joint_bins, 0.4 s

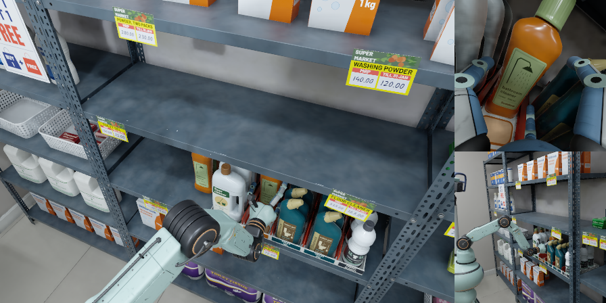R joints 23 56 93 -25 -67 104, 728 -213 138, 100 -1 0, -1 -100 -3, 129, tips 0 -72 146, 63 37 146, -63 37 147. Torso joints 313. Base. Camera -39 -377 1071, 66 30 -69, 41 -91 0

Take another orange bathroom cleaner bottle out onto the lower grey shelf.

124 137 103 128 143 134 232 128 128 128 128 128 128 128 128 128 128 128 128 128
